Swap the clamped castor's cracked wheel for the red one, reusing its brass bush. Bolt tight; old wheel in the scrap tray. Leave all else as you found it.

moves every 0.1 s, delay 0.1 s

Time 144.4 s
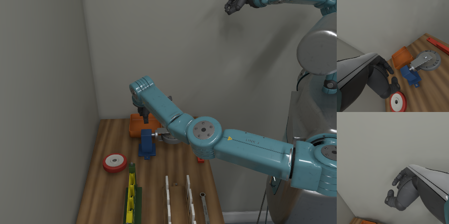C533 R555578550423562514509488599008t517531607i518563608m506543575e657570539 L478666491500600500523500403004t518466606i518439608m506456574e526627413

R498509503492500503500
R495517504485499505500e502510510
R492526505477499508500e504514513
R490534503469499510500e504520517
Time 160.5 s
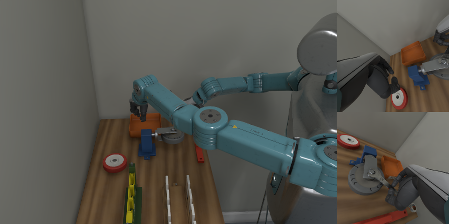C533 R517693525494599492417499555003t518534606i518557608m507545563e602658554 L473667495500600500550500413004t518466606i518439608m506456574e529623418

R496499503500497500500
R497499502500498500500
hold
hold
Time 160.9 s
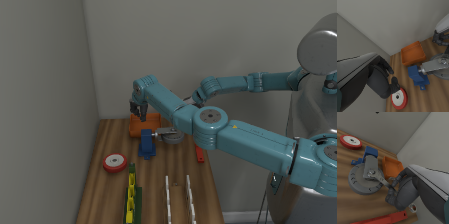C533 R516693526494599492415499552003t518534606i518557608m507545563e602657555 L473667495500600500550500413004t518466606i518439608m506456574e529623418

R496500502500498500500
R495500503500496500500
R495499503500496501500
R495499503500496501500
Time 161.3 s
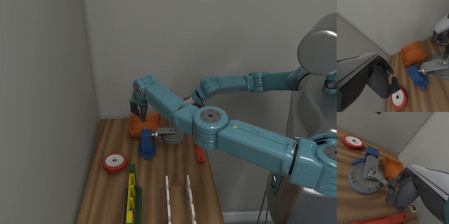C533 R515693526494599491412499548003t518534606i518557608m507545563e603657555 L473667495500600500550500413004t518466606i518439608m506456574e529623418

R495499503500495500500
R494499503500494500500
R493499503500493500500
R493499503500492500500
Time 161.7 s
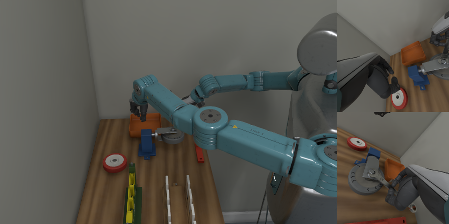C533 R514693527495599491409499540003t518534606i518557608m507545563e603656556 L473667495500600500550500413004t518466606i518439608m506456574e529623418

R493499503500492500500
R493500503500491500500
R493500502500491500500
R493499502500491501500
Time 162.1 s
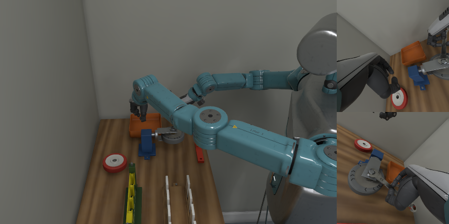C533 R512693528496599490404499528003t518534606i518557608m507545563e603655556 L473667495500600500550500413004t518466606i518439608m506456574e529623418

R492499502500490501500
R491499502501488500500
R491500501501488500500
R492500501500488500500
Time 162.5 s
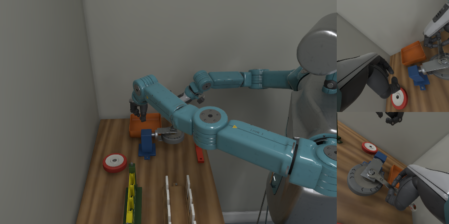C533 R508693528497600490401499512002t518534606i518557608m507545563e601654556 L473667495500600500550500413004t518466606i518439608m506456574e529623418

R493500500499489500500
R493499500500489500500
R494500500500490500500
R495500500500493500500
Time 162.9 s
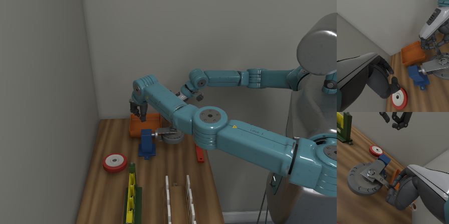C533 R505693529499599490400499496002t518534606i518557608m507545563e599653555 L473667495500600500550500413004t518466606i518439608m506456574e529623418

R498499500e498496501
R501499500500501500500
R502500500500502500500
hold
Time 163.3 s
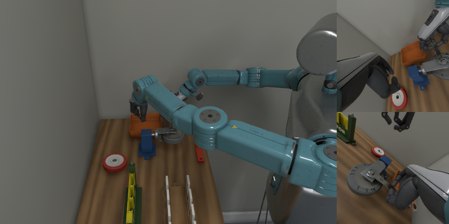C533 R505692529499599490400499495002t518534606i518557608m507545563e599652556 L473667495500600500550500413004t518466606i518439608m506456574e529623418

hold
hold
R499500503
R498500506t499506497i501495498
R498499507t499505497
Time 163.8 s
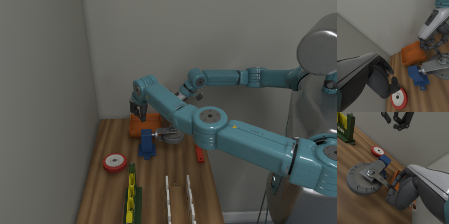C533 R505693530499599490400499495002t518534606i518557608m507545563e599652556 L473667495500600500550500413004t518466606i518439608m506456574e529623418

R498499508
R498497509
R498495508
R498494505
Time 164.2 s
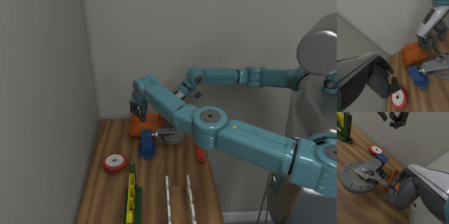C533 R504691533499599490400499495002t517534606i518558609m507545563e599651556 L473667495500600500550500413004t518466606i518439608m506456574e529623418

R499493501i501495497
R502493492500501500500
R505493483
R509494470501501501500
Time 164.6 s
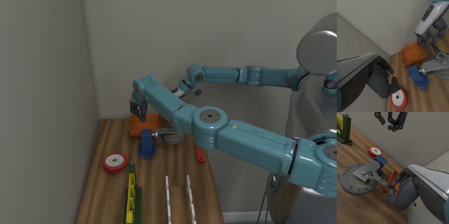C533 R505689530499599490400498496002t517534606i519558609m507545563e598651556 L473667495500600500550500413004t518466606i518439608m506456574e529623418

R512496460501502501500
R515499453
R516501450
R517503449
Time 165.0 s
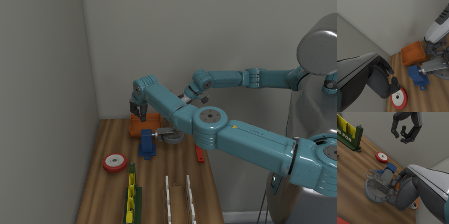C533 R511688511498600491400497497002t517534606i519558609m507545563e597654554 L473667495500600500550500413004t518466606i518439608m506456574e529623418

R517505450500500500500
R517506450e488511486
R517507450e486512483
R517508450500499500500e485514479
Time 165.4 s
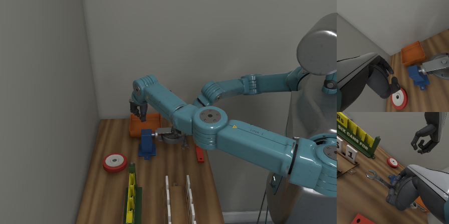C533 R518690490497600491400497498002t517534606i519558609m507545563e592659548 L473667495500600500550500413004t518466606i518439608m506456574e529623418

R516509450e484516476
R516510450500499501500e483516473
R516511450
R516512451
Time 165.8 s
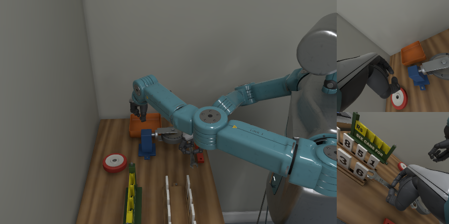C533 R525695468496600491400496497002t517534606i519558609m507545563e585666536 L473667495500600500550500413004t518466606i518439608m506456574e529623418

R515513451500499500500
R515515451500498500500
R514515451
R513518452500498501500e492511462
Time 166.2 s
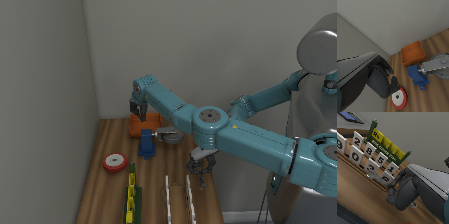C533 R531701447496600491400496495002t517534606i519558609m507545563e580673520 L473667495500600500550500413004t518466606i518439608m506456574e529623418

R512520453501498501500t501504498
R510522456500498501500
R507523461500497501500
R503521472
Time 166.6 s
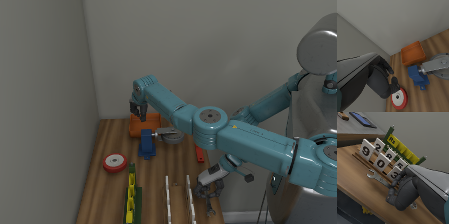C533 R535710428495600492401495491002t518534606i519558609m507545563e579678505 L473667495500600500550500413004t518466606i518439608m506456574e529623418

R500517483500498500500
R500514492
R500511498
R500510500e501500502
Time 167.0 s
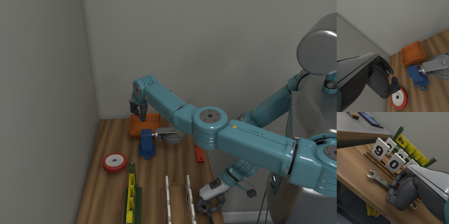C533 R535717423496600492401495490002t518534606i519558609m507545563e580679501 L473667495500600500550500413004t518466606i518439608m506456574e529623418

R500509501
hold
hold
hold
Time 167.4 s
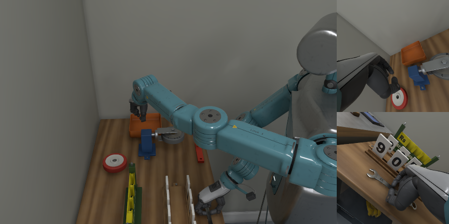C533 R535719423495600492401495490002t518534606i519558608m507545563e580679501 L473667495500600500550500413004t518466606i518439608m506456574e529623418

R500501500t500502499i500498499
Rt499500500i500499500
Rt500499500i500501500
Rt500498500i500502500
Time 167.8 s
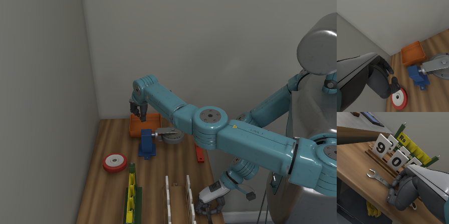C533 R535719423495600492401495490003t517534606i518558608m507545563e581679501 L473667495500600500550500413004t518466606i518439608m506456574e529623418

Rt500497500i500503500
Rt500496501i500503500
Rt500494500i499507499m500499504
Rt500496501m500500506
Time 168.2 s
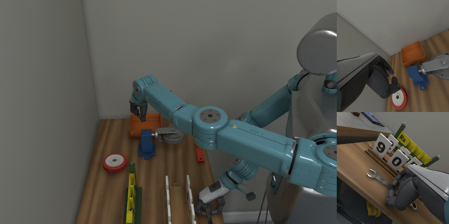C533 R535719423495600492401495490009t517529606i518562608m507545564e581679501 L473667495500600500550500413004t518466606i518439608m506456574e529623418

Rt500497500m500500506
Rm500500506
Rm500499505
hold
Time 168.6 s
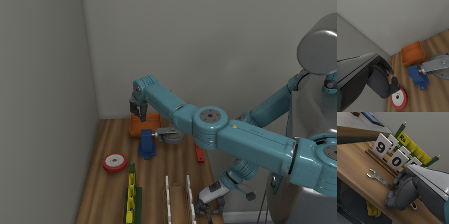C533 R535719423496600492401495490014t517527606i517566607m507544572e581679501 L473667495500600500550500413004t518466606i518439608m506456574e529623418

Rm500499502
hold
Rt500500501
R500495501 L506502503
R501486502500501500500 L517507508
R503482506499503500500t500501500 L529511514
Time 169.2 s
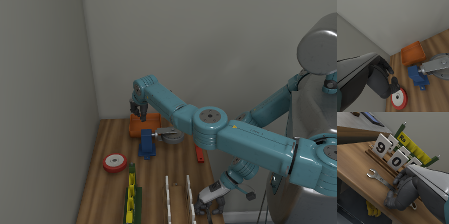C533 R535718424496600492401495490013t517527607i517567607m507543574e580679501 L475668496500600500550500413004t518466606i518439608m506456574e528624416

R506484514498507500500 L540512518500501500500
R507487527496511501500 L546514522
R506488539495515501500e512505528 L547517522500501500500
R504490548494516501500e516503535 L542520520
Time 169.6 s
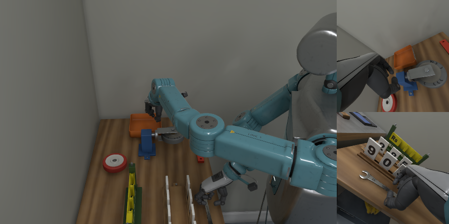C533 R538711432493599488400494502013t518528607i517567607m507543574e583680509 L492674504500600500549500413004t518466606i518439608m506456574e527626414

R501492552494516502500e520502539 L533524516
R499494553493515502500e524500541 L523523511500501499500
R497495554493514503500e526497541 L513518506
R495496554494513503500e528494540 L504510502
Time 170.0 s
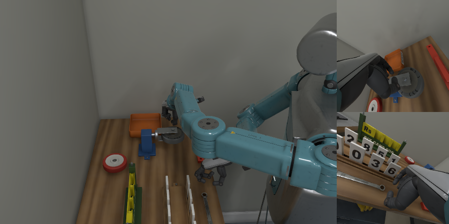C533 R538707454487597480404493526012t518528607i517567607m507543574e593680527 L505683510500600500548500412004t518466606i518439608m506456574e529630417

R495496553493513504500e529492538 L501505500
R494496553493513504500e531489537
R494496554493512504500e532486535
R494495554493512504500e533483533
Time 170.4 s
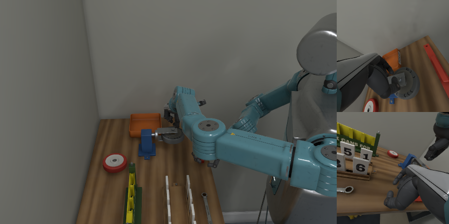C533 R535705477477594474411491545012t518528607i517567607m507543574e607676543 L505685510500600500548500412004t518466606i518439608m506456574e529631417

R495495553492512504500e533481531 L500500500
R495494553492511505500e532479528
R495494553491511505500e532477525
R495492550491511505500e529476521
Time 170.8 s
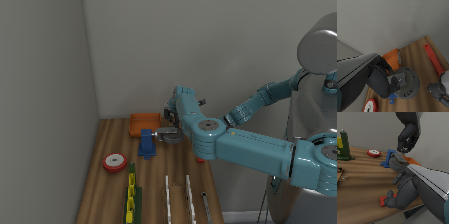C533 R532703500466588467420492560012t518528607i517567607m507543574e621667555 L505685510500600500548500412004t518466606i518439608m506456574e529631417

R496491545492510505500e525477517
R498493536494508504500
R499495524496505503500
R499496514497503502500
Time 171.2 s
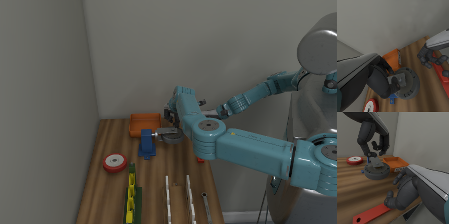C533 R531699517456582463430494571012t518528607i517567607m507543574e629659560 L505685510500600500548500412004t518466606i518439608m506456574e529631417

R499497510498502501500
R500499507
R500500503
R500500500500501500500
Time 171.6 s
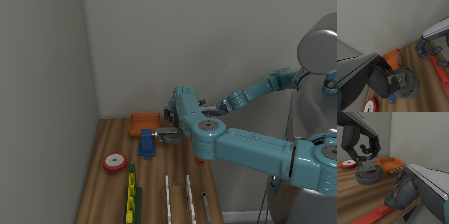C533 R531698521454580462431495573012t518528607i517567607m507543574e631657561 L505685510500600500548500412004t518466606i518439608m506456574e529631417

hold
hold
hold
Rt500499501i500502502m500500501
Rt500488510i499515507m499503512
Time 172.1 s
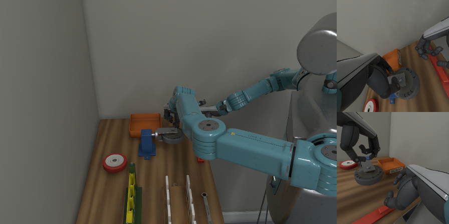C533 R530698521454580462432495573013t518527607i517567608m507543574e631657561 L505685510500600500548500412004t518466606i518439608m506456574e529631417

Rt500466515i500540508m497527535
Rt498447504i503553499m497565537
Rt497451491i505542492m499579519
Rt497468485i504525491m500556501
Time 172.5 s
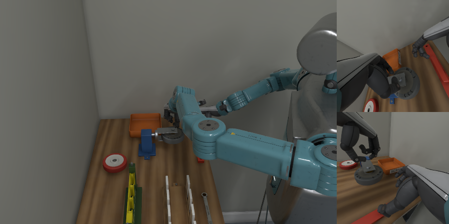C533 R530698521454580462432495573096t516477617i519619612m503601616e631657561 L505685510500600500548500412004t518466606i518439608m506456574e529631417

Rt499487489m501528492
Rt500495495m500510495
Ri500501499m500505497
L502504501
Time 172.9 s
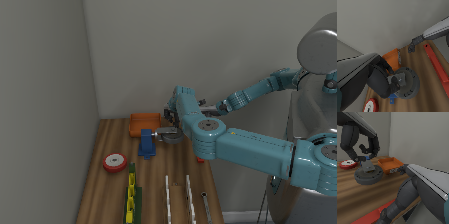C533 R530698521454580462432495573096t515464607i521630607m504629608e631657561 L505685510500600500548500412004t518466606i518439608m506456574e529631417

L506511503
L507514504
L505512503
L502509501
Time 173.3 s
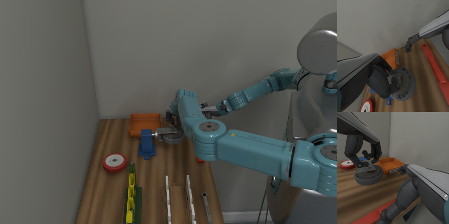C533 R530698521454580462432495573096t515464607i521630607m504630608e631657561 L508690511500600500548500412004t518466606i518439608m506456574e530633418

L501508500
L500506500
hold
hold
